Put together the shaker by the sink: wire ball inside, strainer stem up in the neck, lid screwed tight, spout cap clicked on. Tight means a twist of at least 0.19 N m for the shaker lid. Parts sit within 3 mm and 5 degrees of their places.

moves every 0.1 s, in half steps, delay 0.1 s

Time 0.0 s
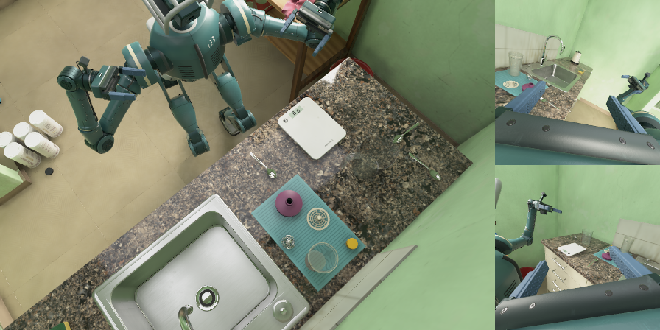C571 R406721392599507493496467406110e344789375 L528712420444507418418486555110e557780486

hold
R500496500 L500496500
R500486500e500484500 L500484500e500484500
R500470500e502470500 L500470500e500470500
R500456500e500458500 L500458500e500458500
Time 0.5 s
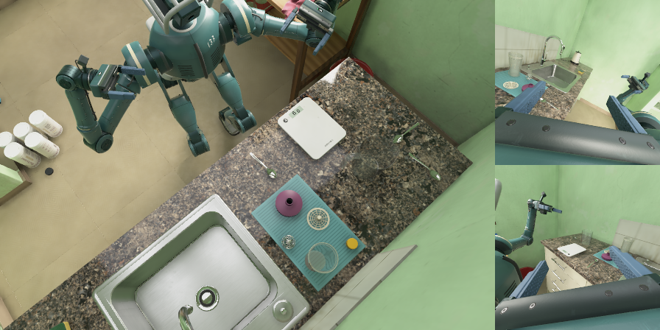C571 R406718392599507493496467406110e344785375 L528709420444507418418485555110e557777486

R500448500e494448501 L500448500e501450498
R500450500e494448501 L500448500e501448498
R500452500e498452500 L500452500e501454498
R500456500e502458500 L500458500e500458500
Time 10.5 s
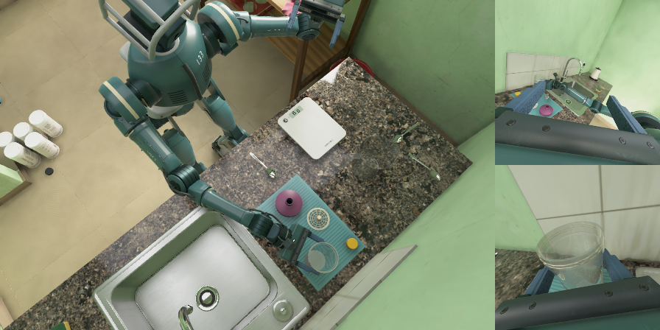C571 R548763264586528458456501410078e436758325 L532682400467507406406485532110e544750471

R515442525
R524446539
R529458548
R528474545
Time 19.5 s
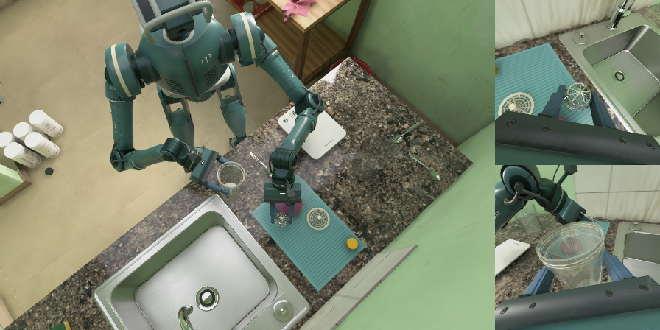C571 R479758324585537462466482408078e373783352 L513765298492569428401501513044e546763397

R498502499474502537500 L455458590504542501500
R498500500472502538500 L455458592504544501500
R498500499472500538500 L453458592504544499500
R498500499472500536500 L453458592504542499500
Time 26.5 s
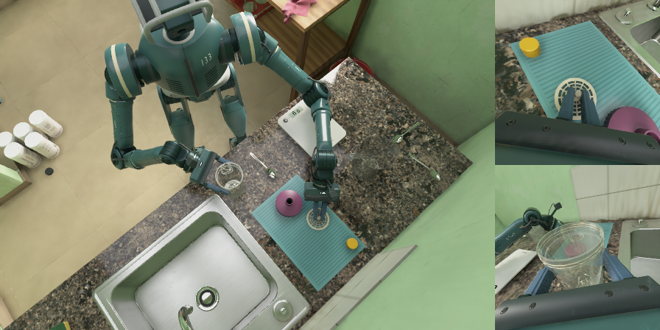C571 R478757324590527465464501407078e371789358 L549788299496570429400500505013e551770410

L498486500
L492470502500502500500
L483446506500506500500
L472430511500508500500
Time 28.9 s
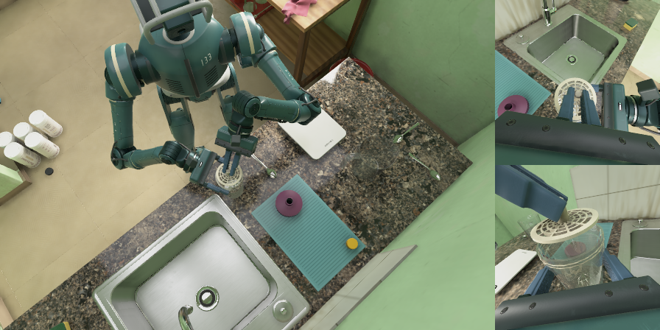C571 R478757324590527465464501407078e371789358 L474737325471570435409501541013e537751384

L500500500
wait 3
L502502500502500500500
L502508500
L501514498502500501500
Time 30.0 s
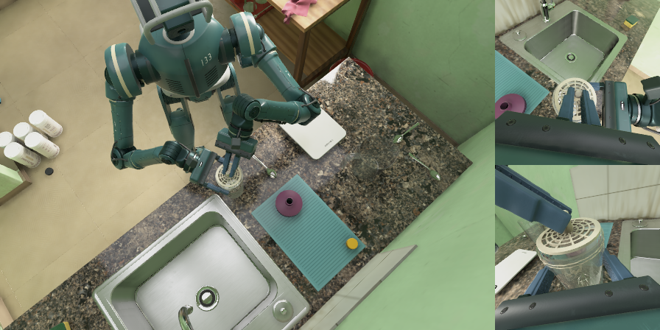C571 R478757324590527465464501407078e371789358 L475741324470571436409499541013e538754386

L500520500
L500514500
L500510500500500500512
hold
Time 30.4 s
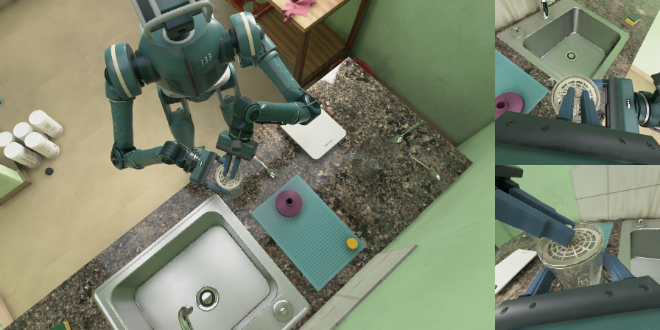C571 R478757324590527465464501407078e371789358 L475745324470571436409499541013e539756387

hold
hold
hold
hold
L502490501
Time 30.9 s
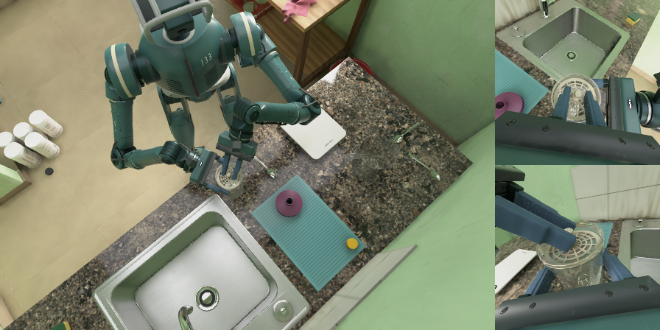C571 R478757324590527465464501407078e371789358 L475745324470571436409499541025e539756387

L505480505
L512470505503500497500
L523464502507500496500
L542468496511502495500
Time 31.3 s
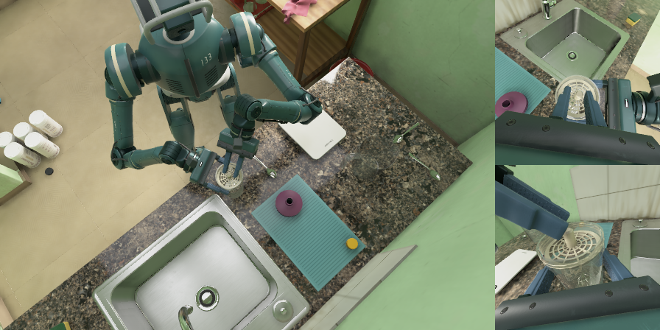C571 R478757324590527465464501407078e371789358 L477740325471572437409500541025e539753386

L565480488516502492500e525452510
L585496479524502488500e533440518
L596506472528500487540e530444519
L596522470528500487540e523450517
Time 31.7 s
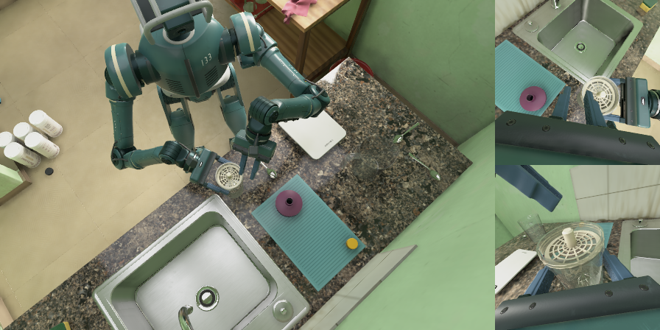C571 R478757324590527465464501407078e371789358 L494738321477584451410500543025e545741389

L592538473528500487540e515460511
L585552477530500486540
L577566479529500484540e499488496
Re503502503 L567578481527502485540e495490495
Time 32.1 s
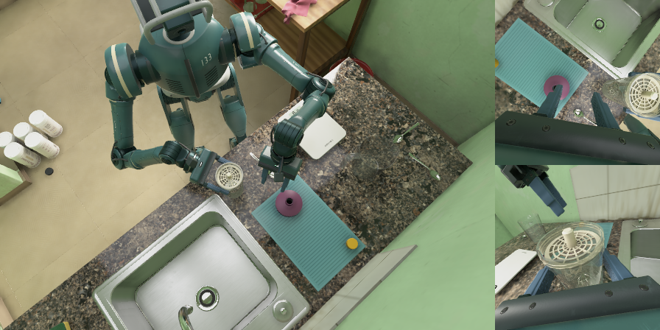C571 R478757324590527465464501407078e371789358 L510747316484593468410499543057e546736390

L560580485527500485540e491500488
L547582490526500487540e483510484
L532582496524500488500
L519578501522500488500
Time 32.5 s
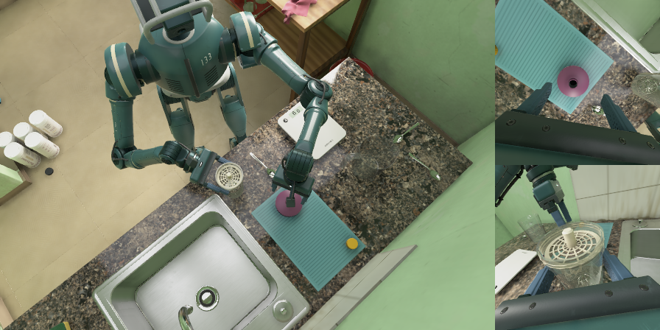C571 R478757324590527465464501407078e372789358 L522764313493599487410499544093e544735388

L507568502518502489500
L500550502513500493500
L500530502509500494500
L500514502
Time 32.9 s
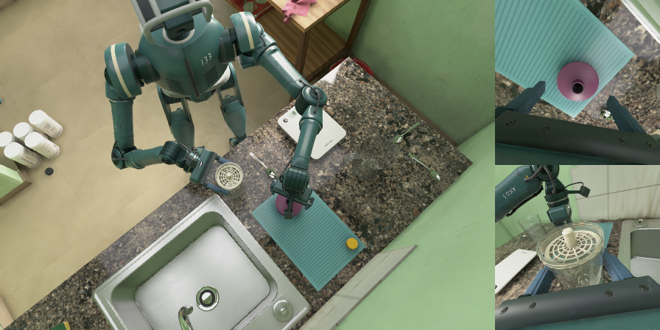C571 R478757324590527465464501407078e372789358 L523777313499600499410500544110e540739385

hold
hold
hold
L500508500
L498518499500500502496
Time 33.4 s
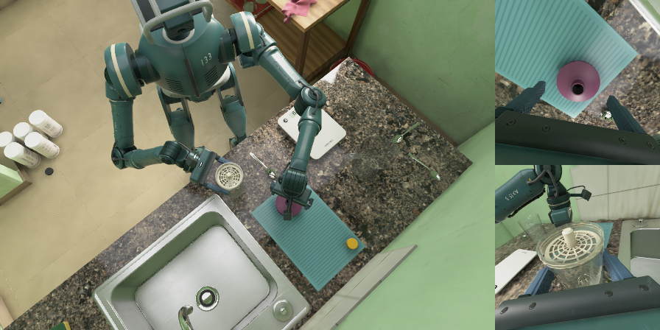C571 R478757324590527465464501407078e372789358 L523778314501600500410500544110e540739384

L498532499
L497540497
L498542499498500500500
L498540499
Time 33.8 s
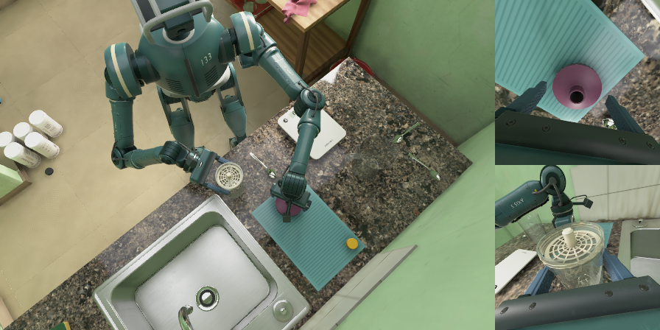C571 R478757324590527465464501407078e372789358 L523786313500600501410499544106e540742385

L500530500
L500520500
hold
hold
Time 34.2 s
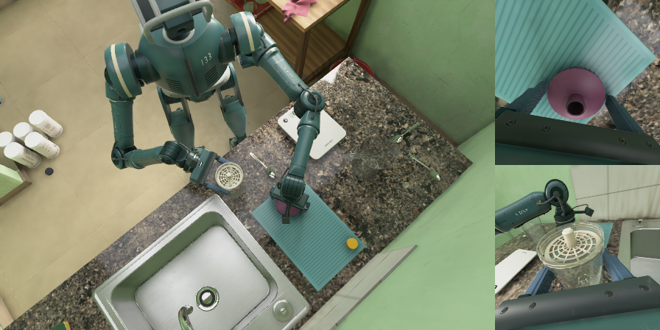C571 R478757324590527465464501407078e372789358 L523791313499600500410500544106e540746385

L500500500500500500475
hold
hold
hold
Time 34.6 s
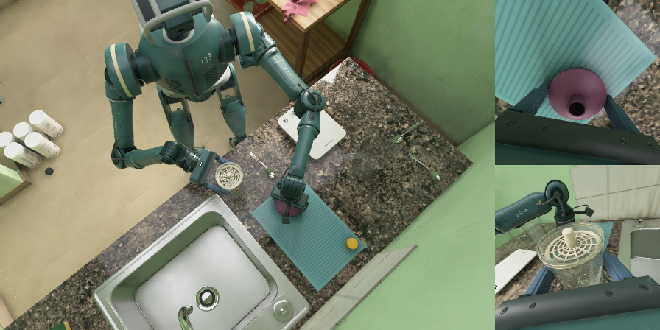C571 R478757324590527465464501407078e372789358 L523791313499600500410500544094e540746385

L500500500
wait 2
L498488500500492500500
L496470501500480500500
L490446502500462500500
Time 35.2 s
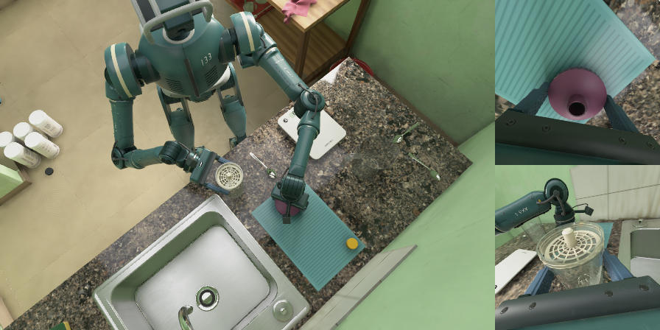C571 R478757324590527465464501407078e372789358 L523790313499600500409499540094e540745385

L484428504500448498500
L477414506498438499500e496452491
Re501500498 L469408508498432500500e497430497
L464406511498430500500e493418496
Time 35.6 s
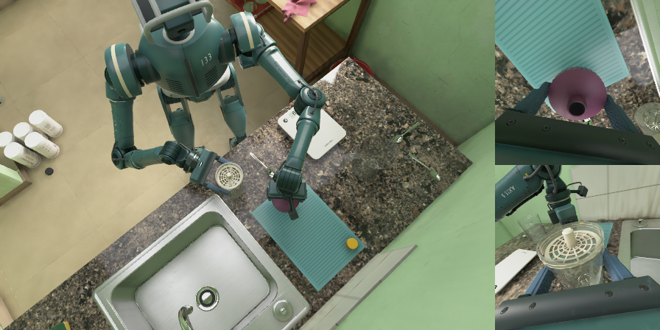C571 R478757324590527465464501407078e372789358 L518771314500600500400500495094e539734384

L460406512498428500500e487414499
L459408510499428502500e482414502
L459410510499428502500e474412502
L455414511498428500500e470424505
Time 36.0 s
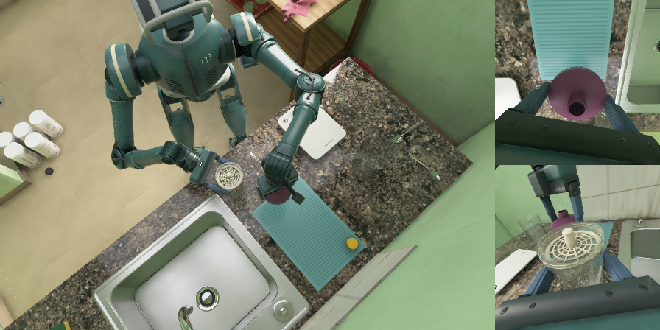C571 R478757324590527465464501407078e372789358 L510754316500600500413500451094e537720384

L452424514498428500500e468434502
L442446515499432502500e469450502
L432468517499434502500e471458501
L420488520498434500500e471468499
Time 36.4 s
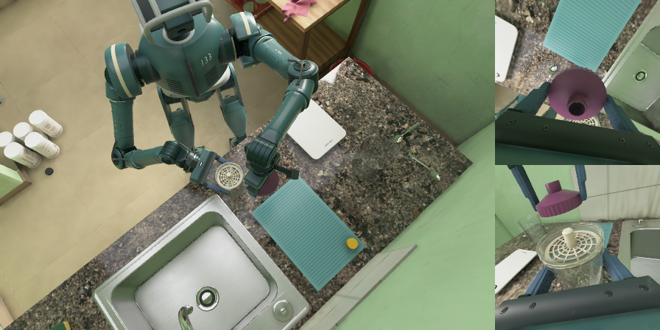C571 R478757324590527465464501407078e372789358 L497739320500600500454500411094e529704385

L415500521498434500500e472478497
L419508520499440502500e473486492
L428508518500448502500
L448506513500460502500
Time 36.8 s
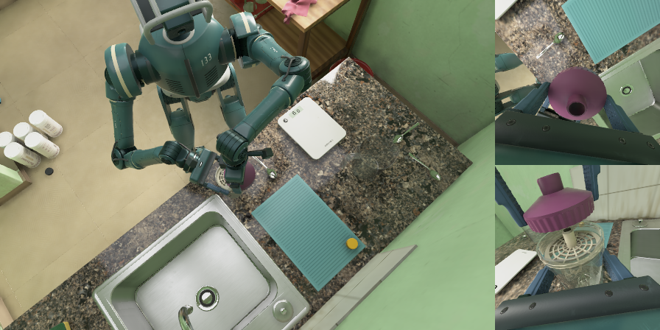C571 R478757324590527465464501407078e372789358 L481740324500600500492500400094e524700384

L467502508500474502500
L484500504500488500500
hold
L500500500
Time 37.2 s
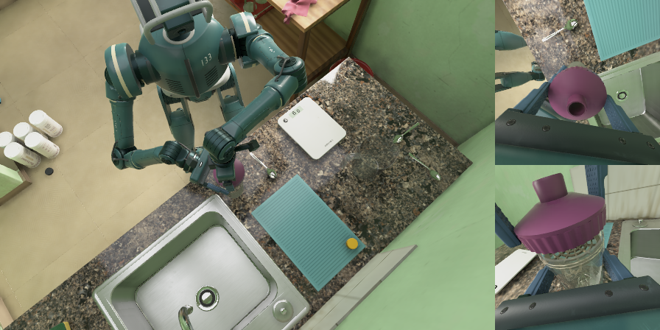C571 R478757324590527465464501407078e372789358 L475740326501600500509500400094e521699383

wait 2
L500502500498500500500
L500506498
L498512499
L498516499
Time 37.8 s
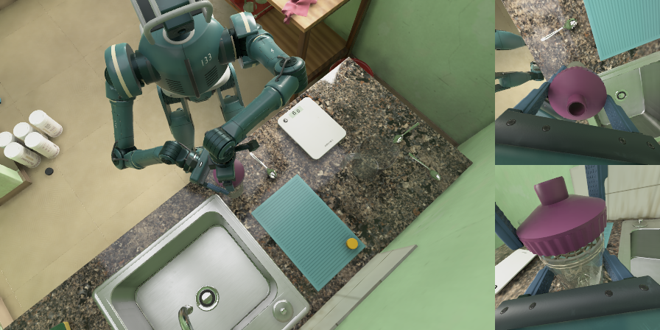C571 R478757324590527465464501407078e372789358 L475741325500600500509500400094e521699383

L500518498
L500518500
L500518500
L500516500
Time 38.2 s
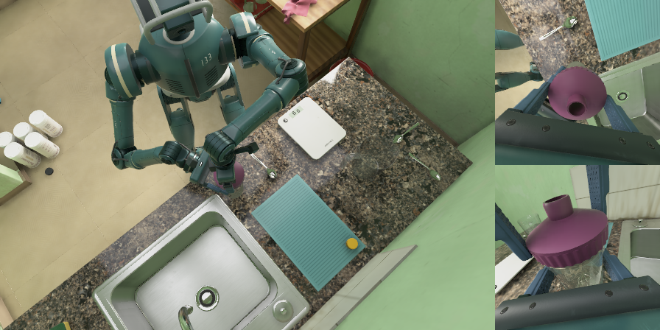C571 R478757324590527465464501407078e372789358 L475745325500600500509500400094e522701383

L500512500
L500510500
hold
hold
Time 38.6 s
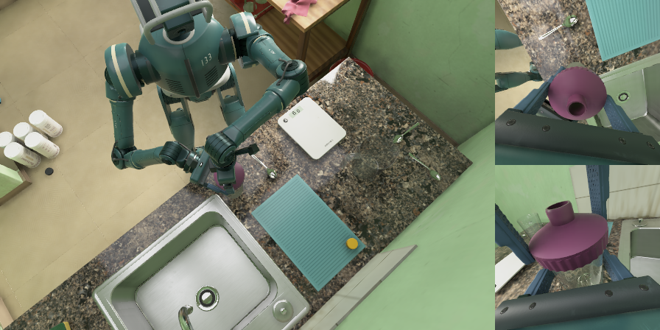C571 R478758324590527465464501407078e372789358 L475747325500600500509500400094e522702382

hold
L500506498500544498500
L500506498501588498500
L500508500501608496500
L500508500501610496500
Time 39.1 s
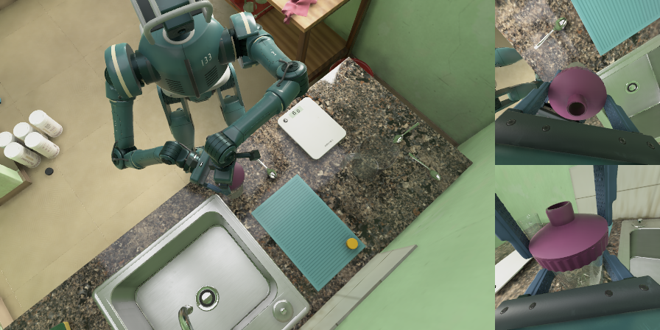C571 R478758324590527465464501407078e372789358 L475747325500600500478500402094e522703382

R499496502 L500506500501610498500
L500506500501610498500
L500506500501610498500
L500506500503610497500
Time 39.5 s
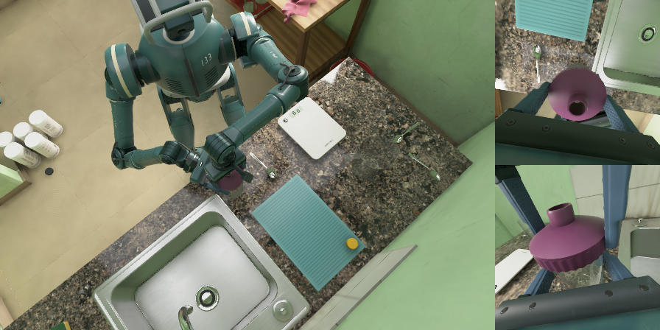C571 R478758325590527465464501407078e372789358 L475747325500600499414500448094e523706381

L500508500503610497500
L502506500503610495500
L502506500503608495500
L502506500503608495500
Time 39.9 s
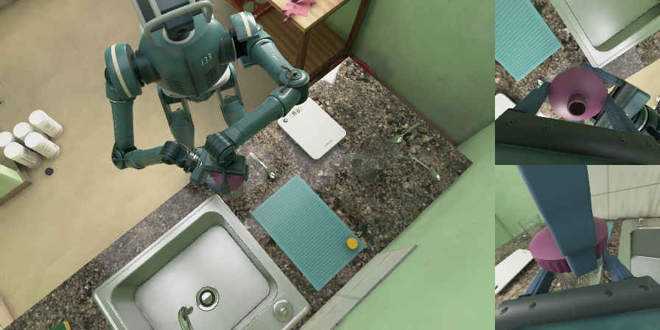C571 R479758325590527466464502407078e372789358 L474747325500600499406500535094e524710379

L502506500503610495500e500498500
L502506500503610495500e499490504
L502506500503610495500
L504506499501610496500
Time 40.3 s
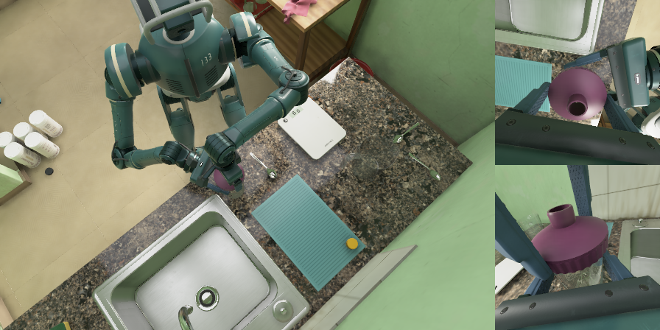C571 R479758324590527465464501407078e372789358 L474747325499600500451500587094e523709379

L504504499501608496500e502504500
L504504499501608496500e501490504
L501504498501610496500
L501504498501610496500
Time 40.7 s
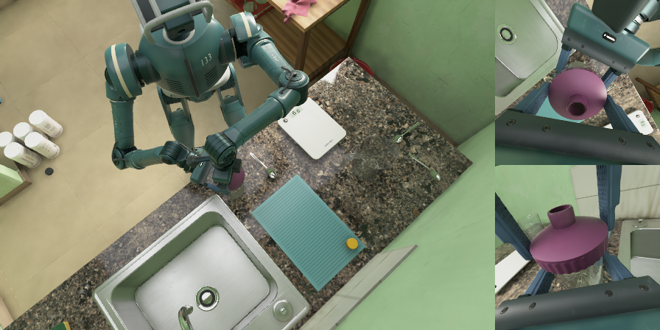C571 R479758324590527465464501407078e372789358 L474747325500600500529500596094e523709379

L503506497501610498500
L504504499501610498500e502498501
L504504499501610496500e501488504
L501504498501608496500
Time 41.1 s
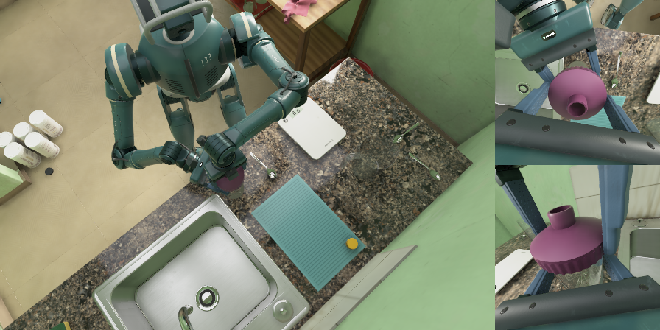C571 R479757324590527465464501407078e372789358 L474747325500600500593500536094e524709380

L501504498501608496500
L501504498501602496510
L501504498501566498508
hold
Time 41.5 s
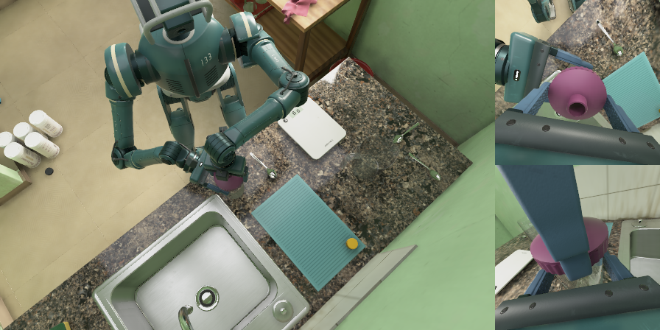C571 R478757324590527465464501407078e372789358 L474747325500600500595500469094e524710379

L500500500500504498500
L500498502498494499500
L500500502498458500500
L502500500499418502500
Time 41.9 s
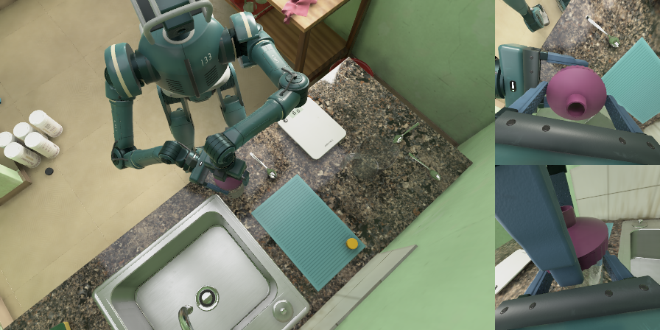C571 R478757325590527465464501407078e371789358 L475748325501600499592499461102e524711379

L500500498499398502500
L500498500497396503500e500484506
L500498500497396503500
L500500500499396502500
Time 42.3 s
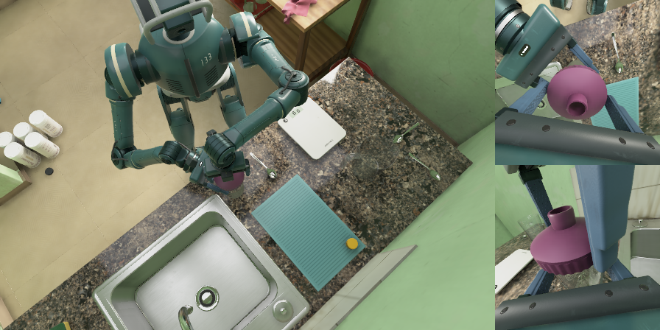C571 R478757325590527465464501407078e371789358 L475747325500600499593500536102e524708380

L500500500499396502500
L500500500497396503500
L500500500497396503500e500482508
L500500500499396502500
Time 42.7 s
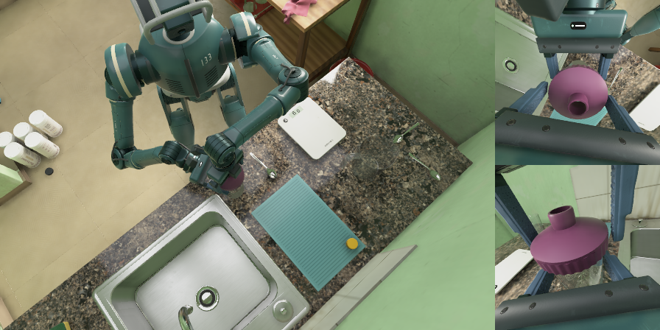C571 R478757325590527465464501407078e371789358 L475747325500600499550501587102e523707380

L500498500499398502500
L500500500499396502500
L500500500496396501500
L500500500496396501500
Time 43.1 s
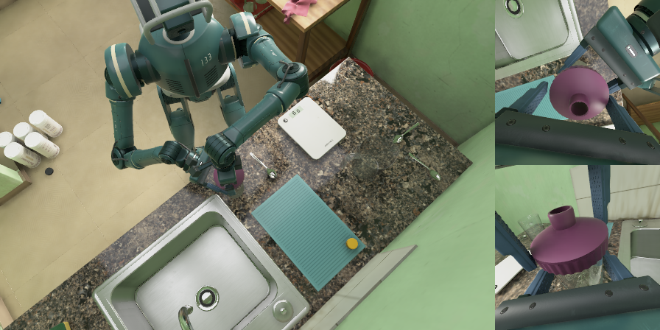C571 R478757325590527465464501407078e372789358 L475748325500600500466500594102e523703382

L500500502497396503500
L500500500497396503500e496480509
L500498500499396502500
L500498500499404502500
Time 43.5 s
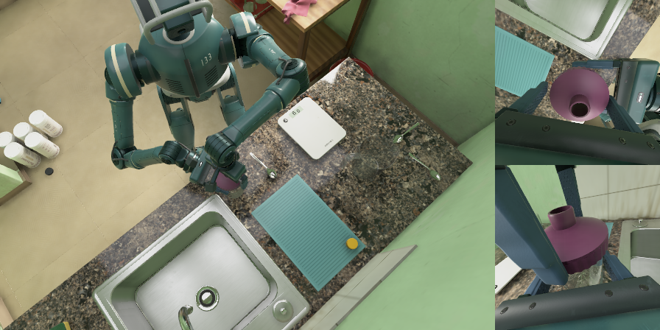C571 R478757325590527465464501407078e371789358 L475748325501600499410501544102e522699383

L500500500498440500500
L500500500498478500500
L500500500
L502500500500500500478
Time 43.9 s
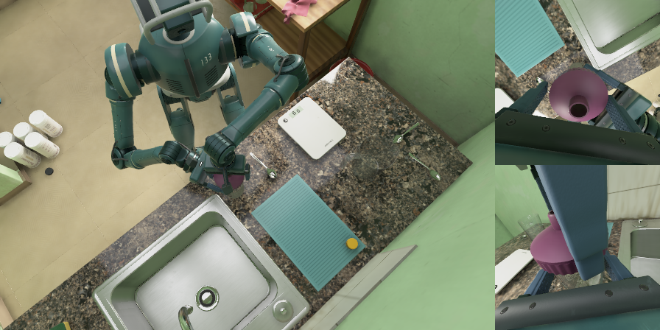C571 R478757325590527465464501407078e371789358 L475748325501600499400501508102e521698384

hold
hold
hold
L502500501500508500500
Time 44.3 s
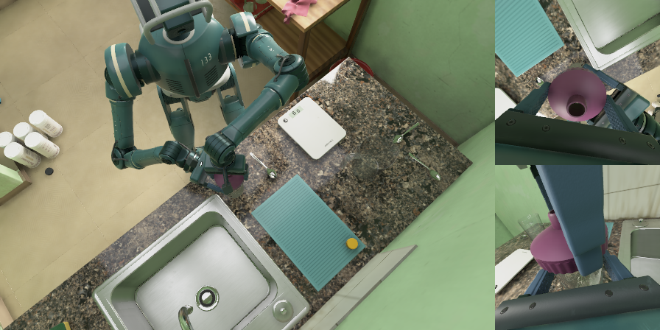C571 R479757325590527466464501407078e372789358 L474747325500600499400500508093e521698384

L502500501501542498500
L502500500503578497500
L502502500503594497500
R498500499500500500500 L504502501503598497500
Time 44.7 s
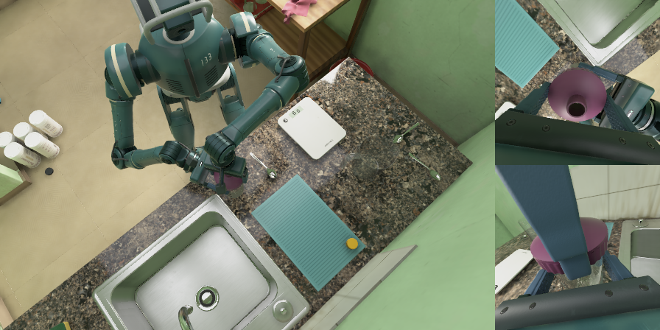C571 R479757325590527466464501407078e372789358 L474747325500600499407500537093e522700383

R498498500 L504500501503600495500
L504500501503600495500
L504502499501600496500e501508496
L504502499501600496500
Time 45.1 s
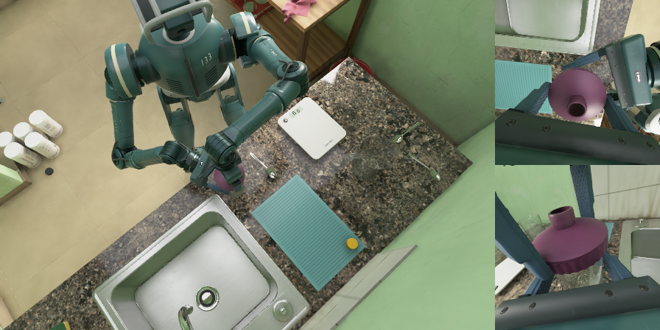C571 R479757325590527466464502407078e372789358 L474747325499600500463500593093e523704382

L504500499500600494500
L504500499500600494500
L506500499501598496500
L505500497501592496500
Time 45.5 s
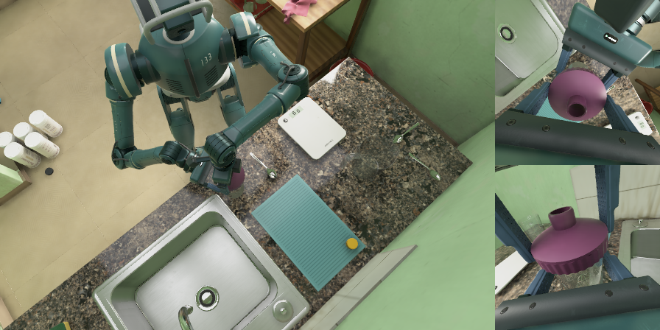C571 R479757324590527465464501407078e372789358 L474747326499600500526500596093e523706381

L505500497501560496500
hold
hold
hold
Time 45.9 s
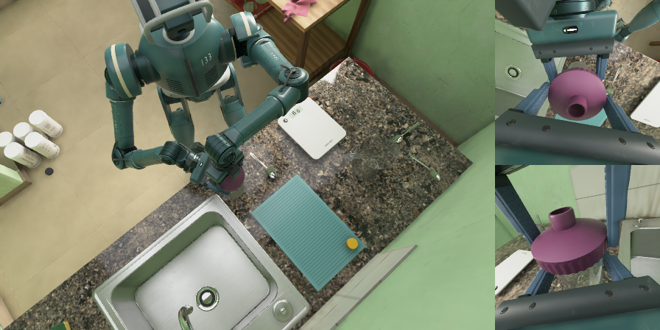C571 R479757324590527465464502407078e372789358 L474748325499600500565500576093e523707380

L503500497499530496500
L503500497499558496500
L504500499499564496500
L504500499500556498500
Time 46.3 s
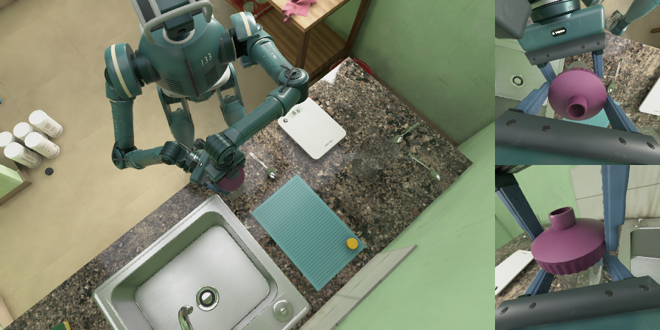C571 R479757324590527465464502407078e372789358 L474748325500600500583501556093e524708380

L503500497501544498500
R499500502 L503500497501534496500
L503500497499520496500
hold
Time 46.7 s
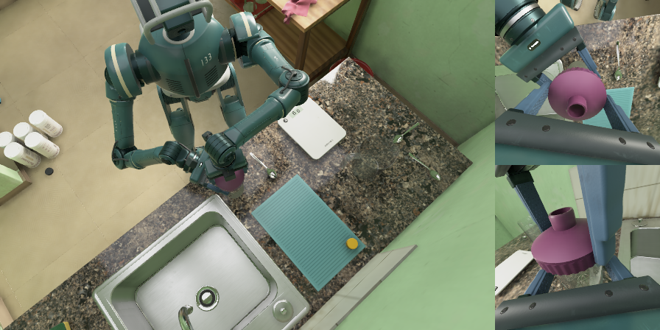C571 R478757324590527465463502407078e372789358 L474748325500600500596500529093e524709379

hold
L503500497500512498500
L503500497500522498500
L503500497500522498500
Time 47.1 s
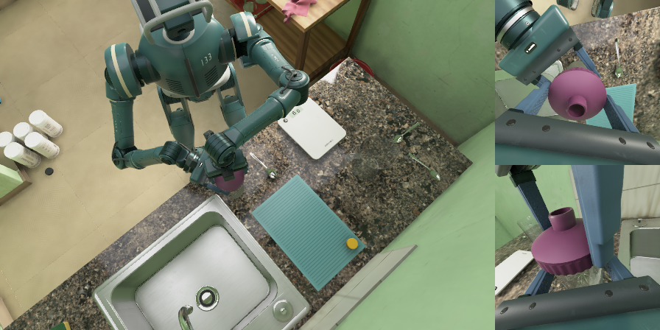C571 R478757324590527465463502407078e372789358 L474748325499600500597501523093e524710379

L504498499499518496500
hold
hold
L503500497500502498500
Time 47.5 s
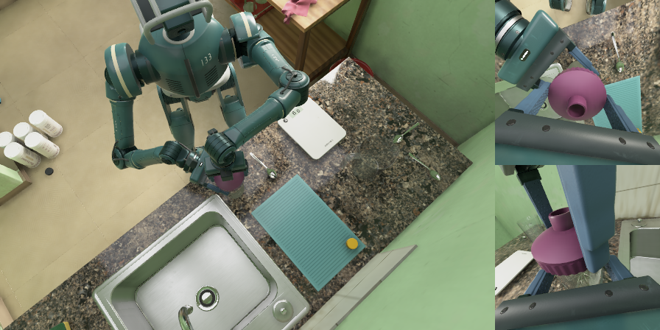C571 R478757324590527465463502407078e372789358 L474748326500600499599500514093e524710379

hold
L500500500500500500500
hold
hold
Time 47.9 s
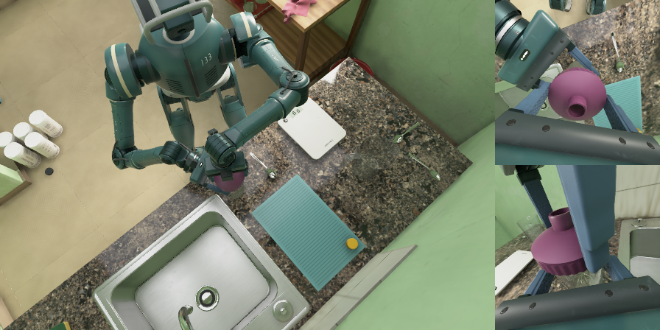C571 R478757324590527465463502407078e372789358 L474748326499600500599501514093e524710379

hold
L500500500500500500500
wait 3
L500500500500500500511
hold
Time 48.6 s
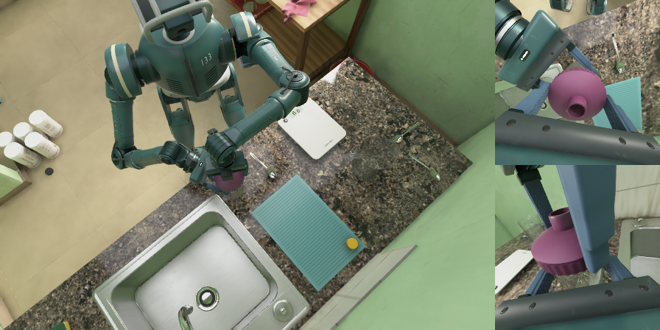C571 R478757324590527465464502407078e372789358 L474748326499600500599501515093e524710379

hold
hold
L500500500
L502494500500498498500
L503482497500492498500e493482504
